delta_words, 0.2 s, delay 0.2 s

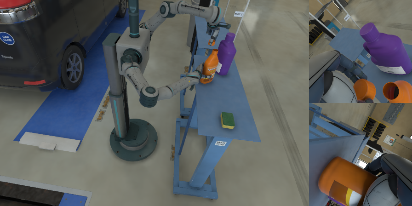R 410 779 1036, 93 27 26, -27 2 96, 56, tips 15 13 122, 21 84 123, 4 85 123, -12 85 119, -29 101 98. L 385 557 1068, 1 100 1, -45 1 -89, 32, tips 14 -20 122, 24 -67 123, 6 -68 123, -8 -28 64, -17 -31 57. Camera 1845, 3 73 69, 100 -4 0

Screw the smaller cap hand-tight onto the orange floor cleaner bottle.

R left 8 up 1 away 8 tipaway 0 close 15t503537489i499477498m500489498r500495500l500500500 L up 1 away 1 tipaway 0 close 15t501482496i499507499m499512496r500500498l500500501
